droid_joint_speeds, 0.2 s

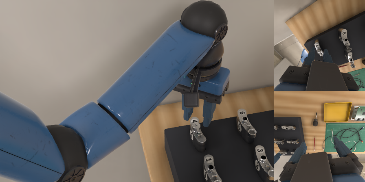R joints -26 54 50 0 -105 26, 651 57 240, 0 0 -100, 0 -100 0, 94. L joints 21 21 89 0 -110 21, 524 384 125, 0 0 -100, 67 -74 0, 30. Torso joints 787. Camera 235 -134 784, 22 68 -71, 93 -36 -6

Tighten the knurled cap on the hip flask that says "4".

[0.00, -0.01, 0.02, 0.00, -0.01, 0.00, 0.00, 0.08, -0.10, 0.39, 0.00, -0.28, -0.08, 0.25, 0.000]
